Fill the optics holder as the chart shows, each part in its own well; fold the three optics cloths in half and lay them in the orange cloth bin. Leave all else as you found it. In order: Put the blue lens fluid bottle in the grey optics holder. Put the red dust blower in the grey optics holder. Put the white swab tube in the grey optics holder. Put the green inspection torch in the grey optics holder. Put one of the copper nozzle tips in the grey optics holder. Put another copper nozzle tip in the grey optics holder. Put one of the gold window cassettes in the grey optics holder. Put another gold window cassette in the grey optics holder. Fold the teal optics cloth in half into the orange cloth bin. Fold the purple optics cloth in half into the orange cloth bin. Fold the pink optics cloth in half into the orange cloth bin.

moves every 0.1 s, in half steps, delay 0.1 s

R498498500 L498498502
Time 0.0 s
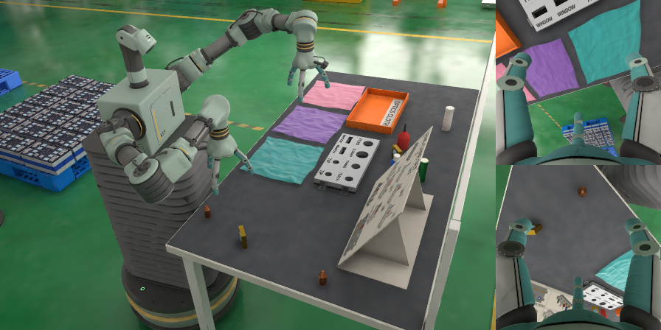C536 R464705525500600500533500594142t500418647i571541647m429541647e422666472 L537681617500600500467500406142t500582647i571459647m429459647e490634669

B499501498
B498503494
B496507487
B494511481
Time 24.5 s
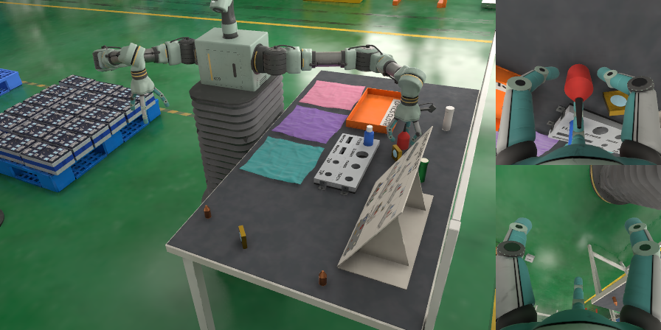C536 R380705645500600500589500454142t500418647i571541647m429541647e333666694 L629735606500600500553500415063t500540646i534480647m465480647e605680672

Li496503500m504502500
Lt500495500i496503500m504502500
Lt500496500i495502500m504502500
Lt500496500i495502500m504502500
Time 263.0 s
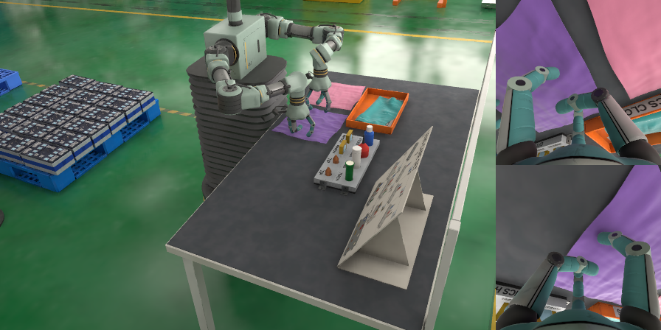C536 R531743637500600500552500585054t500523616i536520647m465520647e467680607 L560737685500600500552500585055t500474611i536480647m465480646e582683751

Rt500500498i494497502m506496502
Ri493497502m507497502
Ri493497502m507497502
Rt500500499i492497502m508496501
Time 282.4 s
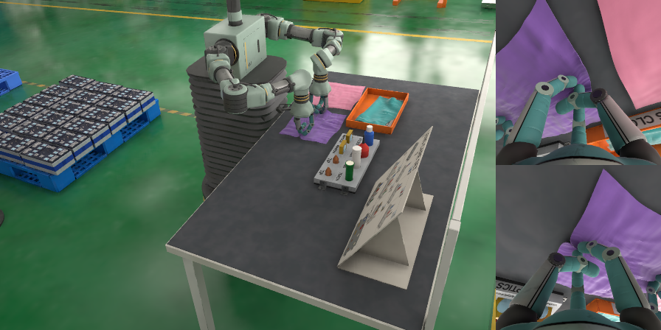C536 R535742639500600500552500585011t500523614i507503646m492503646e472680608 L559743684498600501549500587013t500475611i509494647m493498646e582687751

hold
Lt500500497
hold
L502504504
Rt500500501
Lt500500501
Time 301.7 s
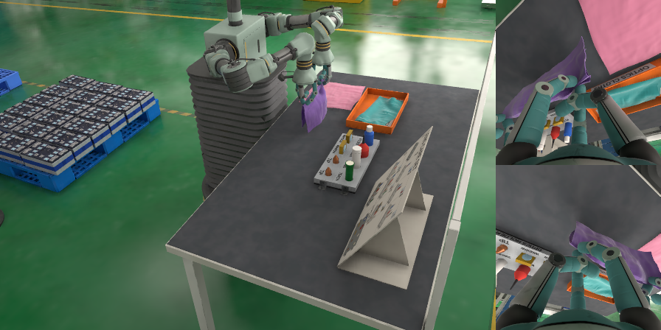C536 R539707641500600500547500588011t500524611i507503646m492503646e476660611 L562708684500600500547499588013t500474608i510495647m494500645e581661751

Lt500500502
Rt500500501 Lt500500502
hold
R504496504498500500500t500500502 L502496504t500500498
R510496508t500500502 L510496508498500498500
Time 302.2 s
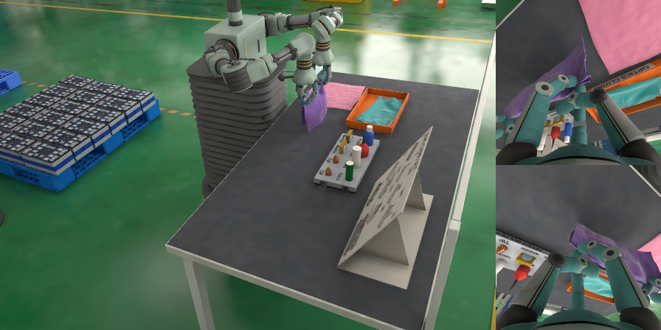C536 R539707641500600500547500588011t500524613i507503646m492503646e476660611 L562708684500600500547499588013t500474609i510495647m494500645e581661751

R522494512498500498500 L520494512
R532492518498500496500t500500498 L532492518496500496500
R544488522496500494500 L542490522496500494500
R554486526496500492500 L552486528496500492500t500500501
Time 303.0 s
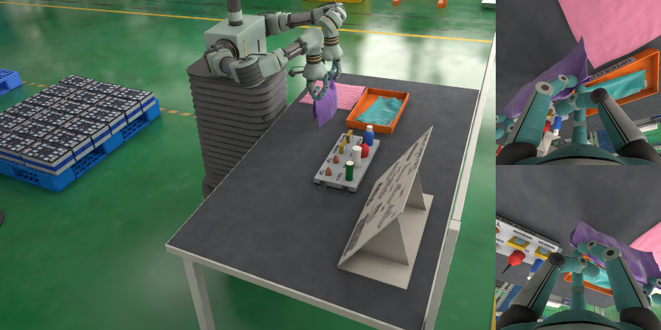C536 R553705647506600496547500588011t500524612i507503646m492503646e489658616 L576705690507600496547500588013t500474609i510495647m494500645e585659761

R566484533494500490500t500500502 L566484533494500490500t500500498
R566486533494500490500 L566486533494500490500
R566484533494500488500 L566484535496500490500
R568484533496500488500t500500498 L566484535496500490500
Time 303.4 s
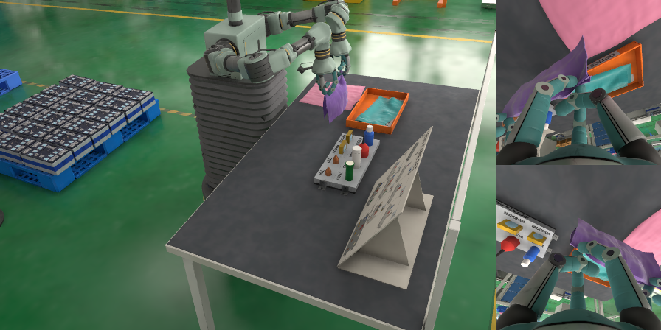C536 R564703652512599493547501588011t500524614i507503646m492503646e497657621 L587703695512599493547500588013t500474607i510495647m494500645e587657768

R566486533496500490500 L566484533494500490500
R568486531496500490500 L566486531494500490500
R568488527494500490500 L568488527494500490500t500500501
R570488521494500490500 L570488523494498490500t500500502
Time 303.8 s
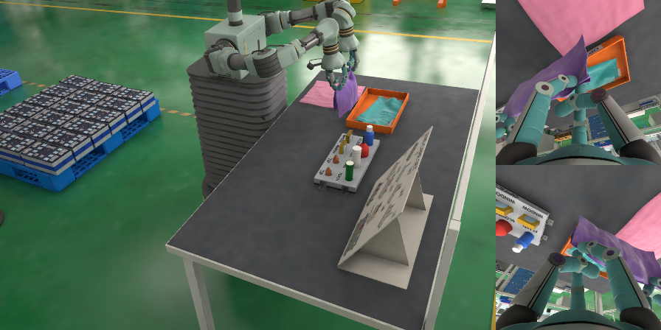C536 R575701656517598491547500588011t500524611i507503646m492503646e505656627 L598701699517598490547500588013t500474607i510495647m493500645e588656774

R570490515494500488500t500500501 L570490515494500488500t500500502
R572490507492500486500 L570490507494500486500
R570494501492500484500t500500502 L570492499492500484500t500500498
R570494493492500484500t500499502 L570494493492500484500
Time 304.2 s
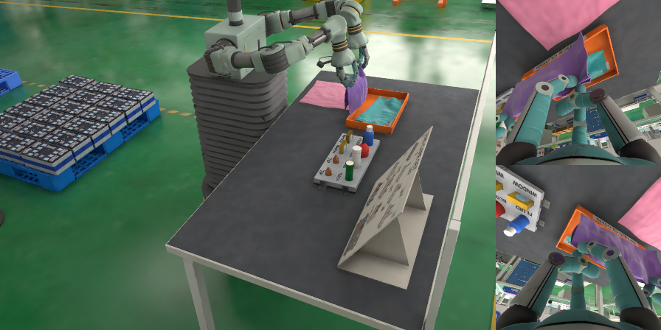C536 R587700658523596487547500588011t500524613i507503646m492503646e512656633 L610700701524596487547500588013t500474609i510495647m493500645e589656777

R568496487492500484500 L570496487492500484500t500501498
R568498483490500484500t500500498 L568498483492500484500
R568500479490500482500 L568498479492500484500
R568500477490500484500 L566500479492500484500t500500501
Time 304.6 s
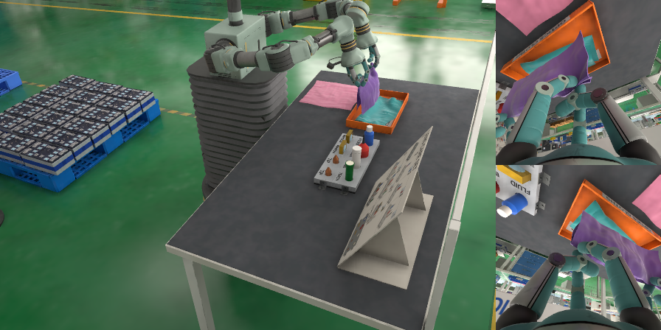C536 R597700655530594483547500588011t500523613i507503646m492503646e515656636 L620700698531594483547500588012t500475607i510495647m493500645e589658777

R566500477492500484500 L566498479490500484500
R566498477492500484500 L566498479490500484500t500500502
R566498477492500482500 L568500479490500484500t500500502
R568498477490500482500t500500501 L568500477492500484500
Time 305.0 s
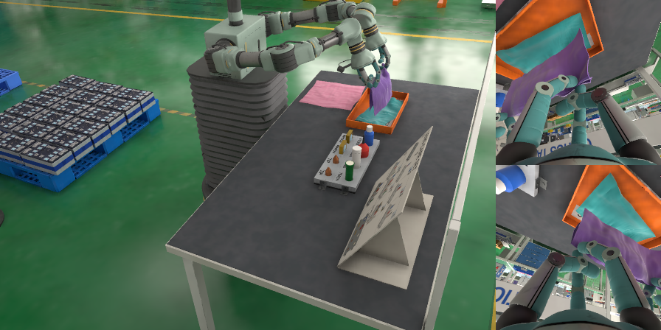C536 R610700651539590479547500588011t500523611i507503646m492503646e521659641 L632700694539590478547501588012t500475609i509495647m493500645e589661773

R566500477492500484500t500500502 L566500477492500484500t500500498
R566502477492500484500t500500502 L566502475492500484500t500500497
R564504475490500482500 L564506475490500482500
R564508473490500480500t500500498 L564508473490500480500
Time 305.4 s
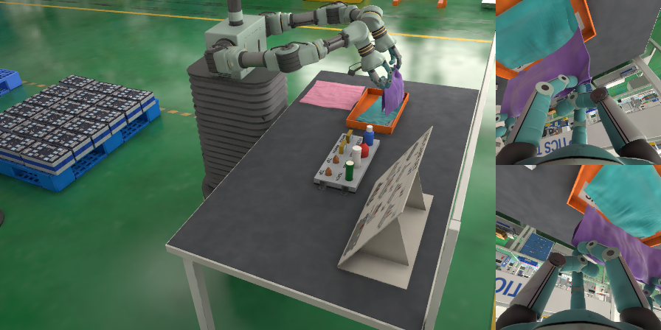C536 R621701647546585475547500588011t500523614i507503646m492503646e525662647 L644701690546585475547501588012t500475607i509495647m493500645e588664769

R562514471488500480500 L562512473490498478500
R560516469488500478500 L558516471490498478500t500500501
R552526472490500480500 L552524472490500480500t500500502
R540538476492500484500 L540538478490500484500
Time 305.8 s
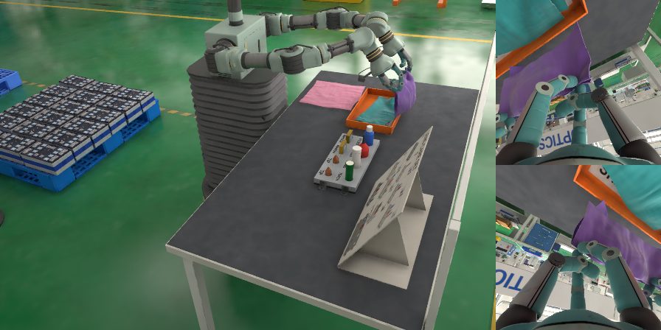C536 R631703641555578470547500588011t500523611i507503646m492503646e529667651 L654704685555578471547500588012t500475607i509495647m493500645e587668764

R526548486494500490500t500500501 L526548486t500500502
R512552492496500494500 L514552494496500494500
R502548498t500500502 L504546498t500500498
R496540502t500500502 L498540500
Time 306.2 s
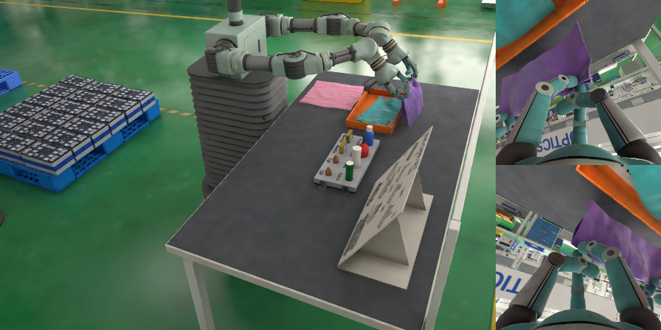C536 R635711640558575468547500588011t500523613i507503646m492503646e530673653 L658711683559575468547501588012t500475609i509495647m493500645e587675763

R494530502 L494530502
R494520502t500500498 L494520502
R496512502 L496510502
L496504502t500500501
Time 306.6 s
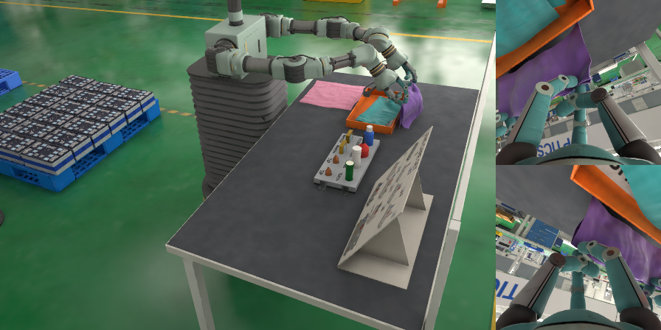C536 R635716640559575468547500588011t500524612i507503646m492503646e530676652 L658716683559574468547500588012t500475607i509495647m493500645e588677763

hold
Lt500500502
Rt500500501 Lt500500502
hold
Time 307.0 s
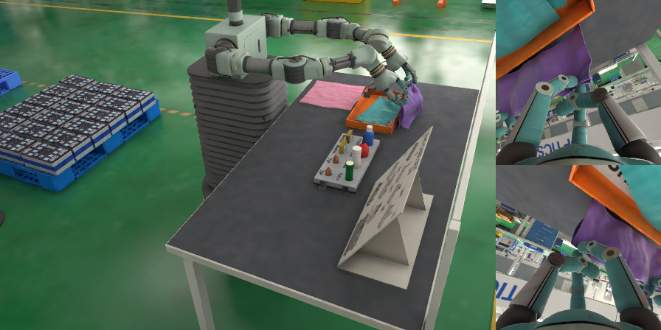C536 R635716640559575468547500588011t500524612i507503646m492503646e530676652 L658716683559574468547500588012t500475609i509495647m493500645e588678763

Rt500500502 Lt500500498
Rt500500502
R494496500
R492496500t500500498 L494496500
hold
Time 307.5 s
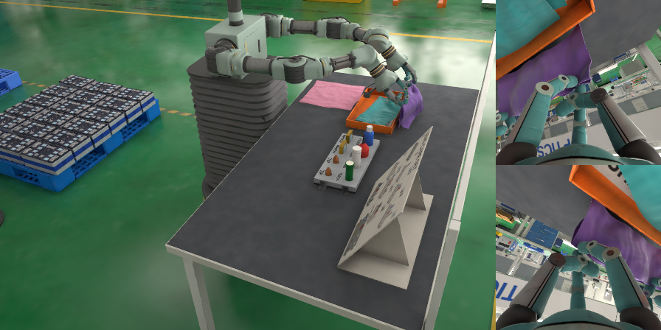C536 R635716640559575468547500588011t500523614i507503646m492503646e530676652 L658716683559574468547500588012t500475607i509495647m493500645e588678763

Lt500500501
R494496500
Lt500500502
Rt500500501 Lt500500502
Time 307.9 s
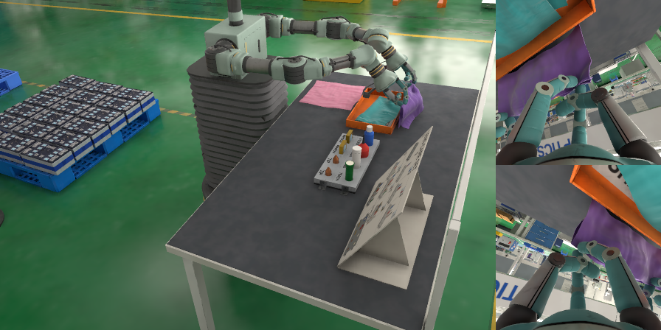C536 R635716639559575468547500588011t500524611i507503646m492503646e530676651 L657716683559574468547500588012t500475608i509495647m493500645e588678763

hold
Rt500500502 Lt500500498
R496498502t500500502
R494500502 L494500504
R492504504t500500498 L492504504
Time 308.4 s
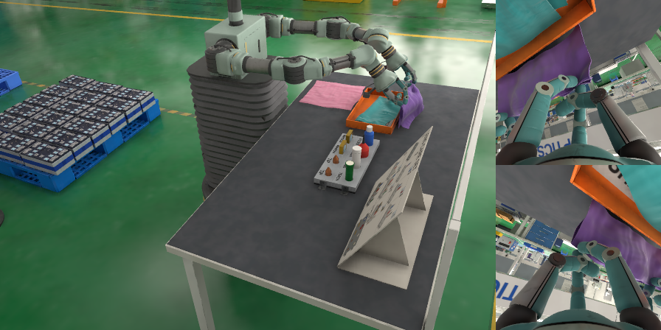C536 R635716639559575468547500588011t500523614i507503646m492503646e529676651 L657716683559574468547501588012t500475607i509495647m493500645e588678763

R488510506500500502500 L488510508502500502500
R484516508502500502500 L486516508t500500501
R480520510502500504500 L482520510502500504500
R476524510 L478524510502500504500t500500502
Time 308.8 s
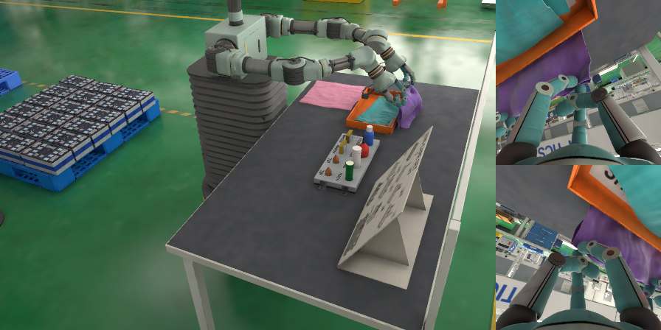C536 R634718640558575469547500588011t500524612i507503646m492503646e529677650 L656718684558575469547500588012t500475607i509495647m493500645e588678764

R474524512502500504500t500500501 L474524512502500504500t500500502e504508508
R472524514504500504500 L472522514502500504500e504504514
R470522516504500506500t500500502 L470520516502500506500t500500498
R468518516504500506500t500500502 L468518516502500506500
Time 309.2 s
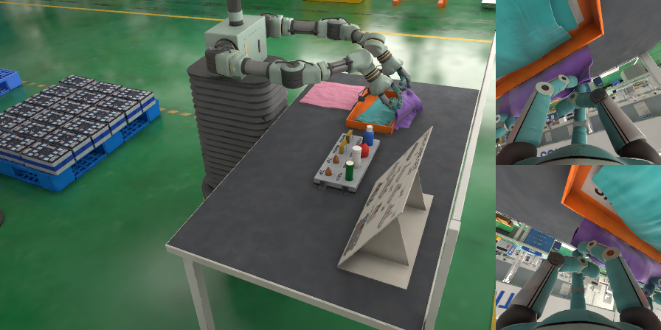C536 R630723642556577470547500588011t500524612i507503646m492503646e527679648 L653723685557577470547500588012t500475609i509495647m493500645e589680767

R466518516502500506500 L468518518504500506500
R466516518502500506500t500500498 L468518518504500506500
R466516518504500506500 L466514518504500506500
R466514518504500506500 L466514518504500506500t500500501
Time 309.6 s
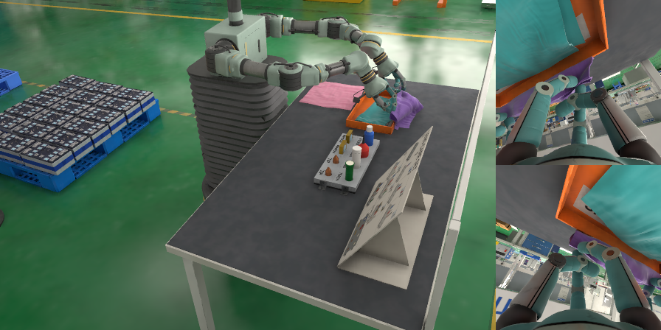C536 R625726645554579471547500588011t500524612i507503646m492503646e524680644 L647726688554579471547500588012t500475607i509495647m493500645e590680771

R466514518504500506500 L466514518504500506500
R466512518502500506500 L466514518502500506500t500500502
R464512516502500506500t500500501 L464512518502500506500t500500502
R464510518502500506500 L466510518502500506500
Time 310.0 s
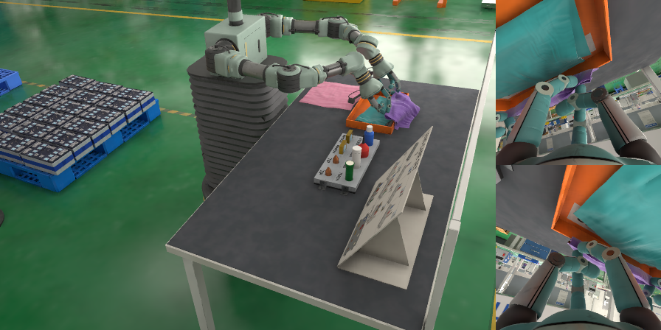C536 R620729648551581472547500588011t500524612i507503646m492503646e522681641 L642729691551581472547501588012t500475609i509495647m493500645e591681775

R464510518504500506500t500500502 L466510518t500500498
R464508518 L464510518504500506500
R464508518504500504500 L464510518
R464508520502500504500t500500498 L464508520504500506500
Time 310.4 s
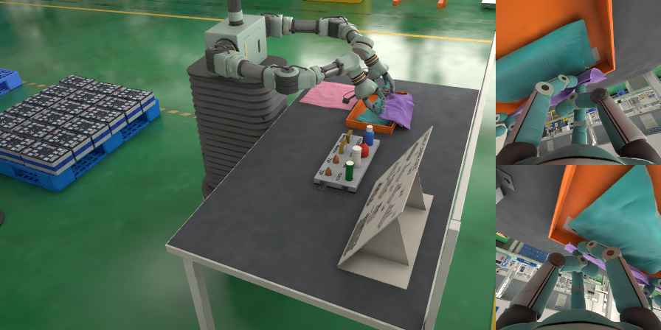C536 R614731650549583474547500588011t500523614i507503646m492503646e520681638 L637731694549583474547500588012t500475607i509495647m493500645e591681778

R464508518502500506500 L464506520
R464508518502500506500 L464506520502500504500t500500501
R464506520 L464506520502500504500
R464504520504500504500 L464506518502500506500t500500502
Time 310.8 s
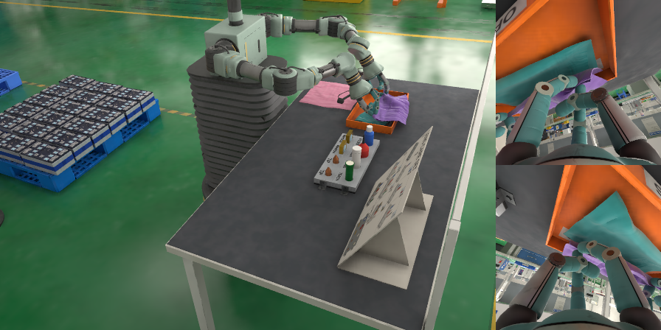C536 R609733653547585475547500588011t500524611i507503646m492503646e518681636 L631732697547585475547500588012t500475608i509495647m493500645e592681781

R466504518t500500501 L466504516t500500502
R470502514502500504500 L470504514502500504500
R476502512502500504500t500500502 L476502512t500500498
R480500510t500500502 L480502512502500502500
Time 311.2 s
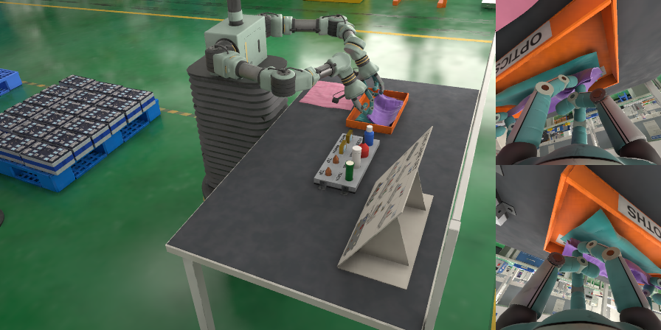C536 R604734656545586476547500588011t500524613i507503646m492503646e517681634 L627734699545586476547501588012t500475609i509495647m493500645e592681783

R486500508 L486500508502500502500
Rt500500498 L490498506
R494498504
L494496502t500500501
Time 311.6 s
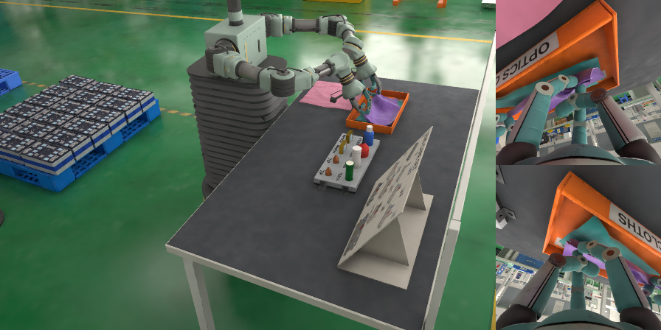C536 R603734657544586476547500588011t500524612i507503646m492503646e516681634 L625734700544586476547500588012t500475607i509495647m493500645e592681784

hold
Lt500500502
Rt500500501 Lt500500502
hold
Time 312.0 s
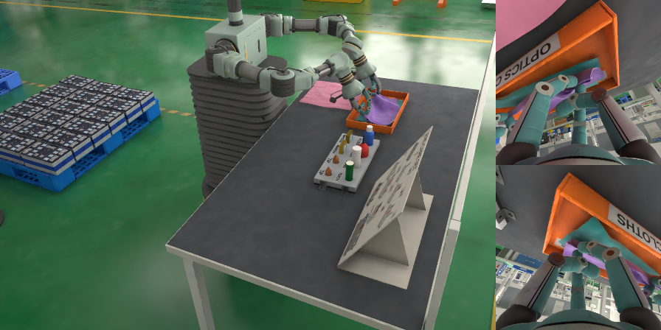C536 R602734657544586476547500588011t500524612i507503646m492503646e516681634 L625734700544587476547500588012t500475609i509495647m493500645e592681784

Rt500500502 L498498500t500500498
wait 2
Rt500500498
R498498500
L498498500t500500501
hold
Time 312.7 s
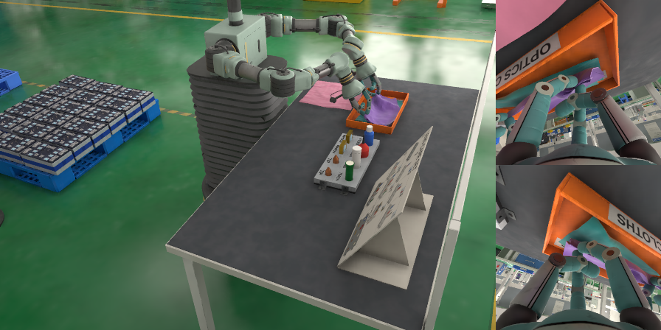C536 R603734657544586476547500588011t500524612i507503646m492503646e516681634 L625734700544587476547500588012t500475607i509495647m493500645e592681784

Lt500500502
Rt500500501 Lt500500502
hold
Rt500500502 Lt500500498
Rt500499502
R496496502500500502500
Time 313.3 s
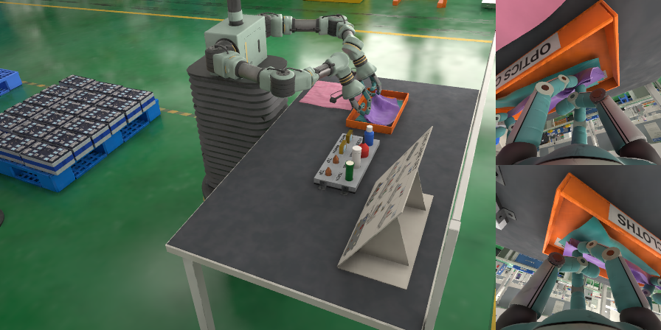C536 R603734657544586476547500588011t500524613i507503646m492503646e516681634 L625734700544587476547500588012t500475608i509495647m493500645e592681784

R492496504502500504500t500500498
R488494506 L496496502500500502500
R486494506502500504500 L494496502t500500501
R486494508502500504500 L494496504502500502500
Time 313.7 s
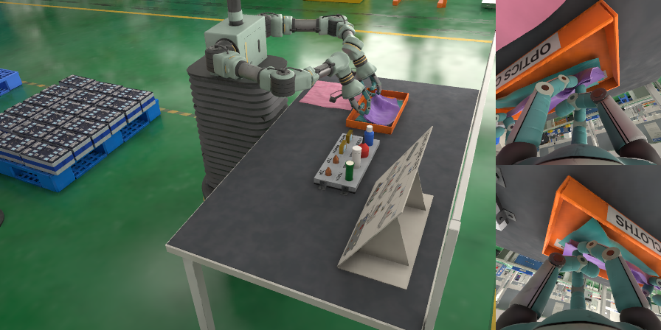C536 R602734657543587477547500588011t500523612i507503646m492503646e516681634 L625734700544587476547501588012t500475607i509495647m493500645e592681784

R484494508504500506500 Lt500500502
L494498502t500500502
R490496504t500500501
Rt500500502 Lt500500498
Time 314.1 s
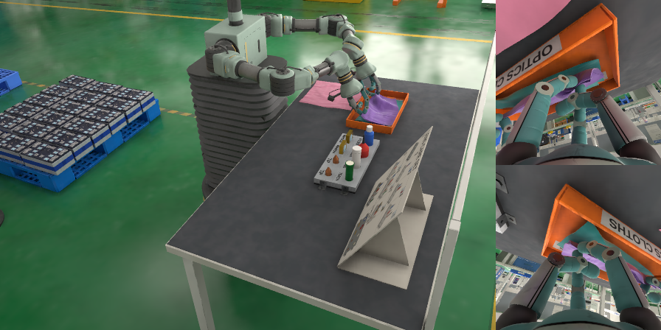C536 R600733658540589478547500588011t500523612i507503646m492503646e516680634 L624734700543587477547500588012t500475609i509495647m493500645e592681784

Rt500500502
hold
Rt500500498
hold
Lt500500501i506496500m495493500
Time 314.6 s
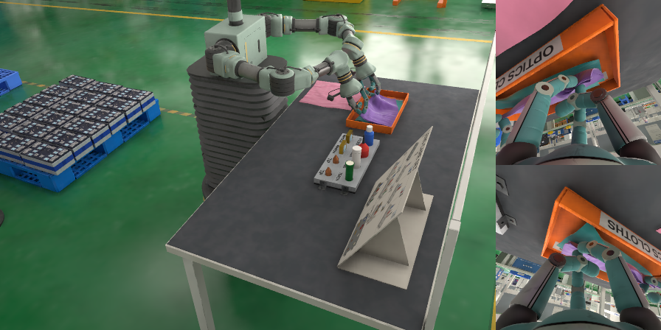C536 R599734658540589478547500588011t500524612i507503646m492503646e516680634 L624734700543587477547500588012t500475607i509495647m493500645e592681784

hold
Lt500500502i506496500
Rt500500501 Lt500500502i506496499m493495500
Li507496499m492495500
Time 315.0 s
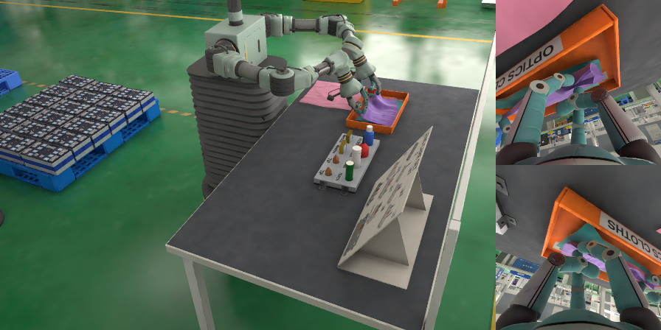C536 R599734658540589478547500588011t500523611i507503646m492503646e516680634 L624734700543587477547500588022t500475609i515491646m488493645e592681784

Rt500500502 Lt500500498i507496500m492495501
Rt500500502 Li509495500m490494501
Li510494501m490494502
Rt500500498 Li510494500m490494501
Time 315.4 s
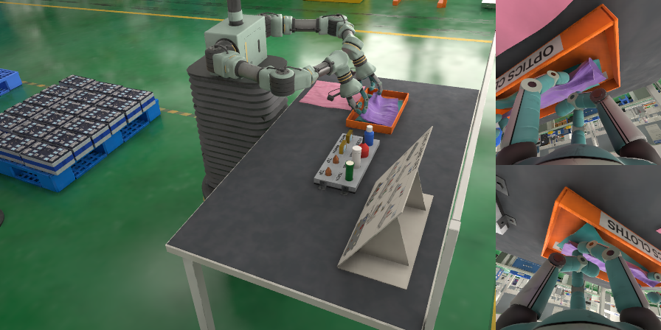C536 R599734658540589478547500588011t500523614i507503646m492503646e516680634 L624734700543587477547500588037t500475607i525486646m477487646e592681784

Li508495501m489494501
Li505497500m490494500
Lt500500501
Lt500500502i504499500
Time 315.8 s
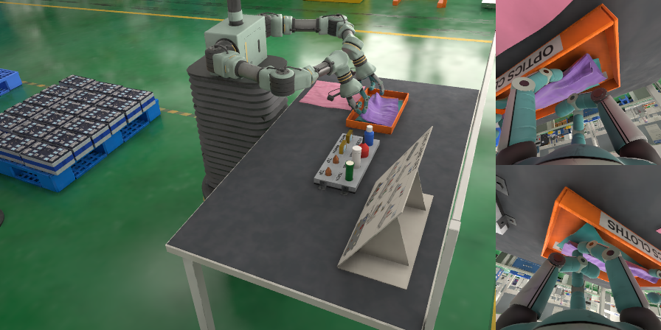C536 R599734658540589478547500588011t500523611i507503646m492503646e516680634 L624734700543587477547500588051t500475607i531482646m466480647e592681784

Rt500500501 Lt500500502i505498500
Lt500500503i506498501
Rt500500502i506504500m494505500 Li507498501
Rt500500502 Li507498501
Ri506504500m494505500 Li506499501
Rt500500498i507504499m494504499
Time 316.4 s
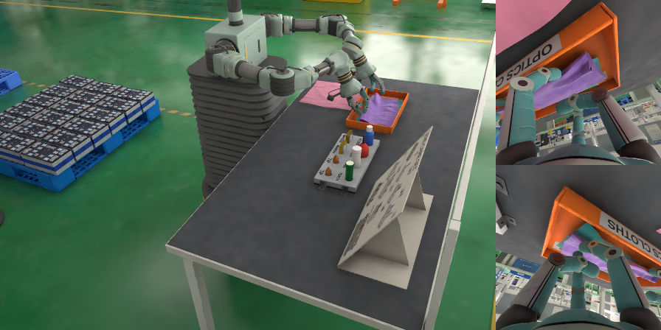C536 R599734658540589478547500588017t500523614i511506645m488506646e516680634 L624734700543587477547500589054t500475611i534481647m465479646e592681784

Ri507505500m493505499 L496498502i504500500
Ri509505501m492505500 Li502501499
Ri510506501m490506501 Li500501499
Ri510506501m489506501 Li499501499
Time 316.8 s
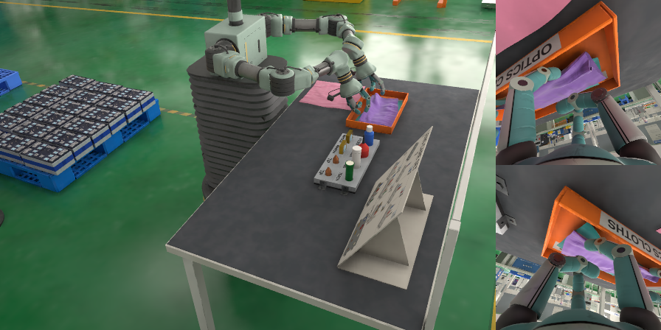C536 R599734658540589478547500588030t500524611i519511645m480511645e516680634 L624734700543587477547500589054t500475611i534481647m465479646e592681784

Rt500500501i509505501m489506501 Li499501499
Rm489506501 Li499501500
Rt500500502 Li499500500
Rt500500502i504502501m495503500 Li500499501
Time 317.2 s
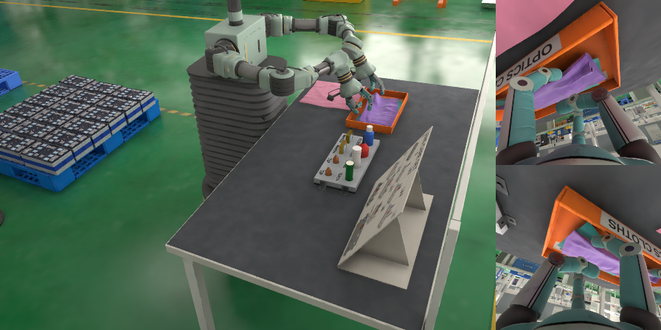C536 R599733658540589478547500588046t500524612i528516646m468518647e516680634 L624734700543587477547500588053t500475611i532482646m465479646e592681784

Rt500499503i505503501
Rt500499503i507504501
Ri507504501
R498494502500500502500t500500501i507503501 L498492500500500502500
R498486502502500504500i506501501 L500482500500500504500
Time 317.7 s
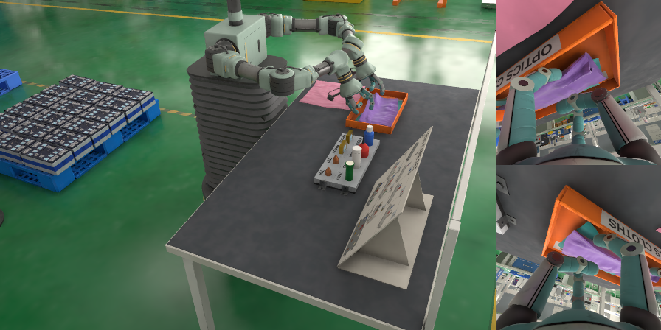C536 R599733658540589479547500588050t500523616i531518647m464520646e516680634 L624734700543587477547500588053t500475611i532481647m465479646e592681784

R500472502502500506500i503499500 L500468500502500506500
R500456502504500508500i499497499 L500454502504500508500
R496444508506500512500t500500499i495498499 L494444512508500512500
R486442524508500516500t500500498 L486442528510500516500
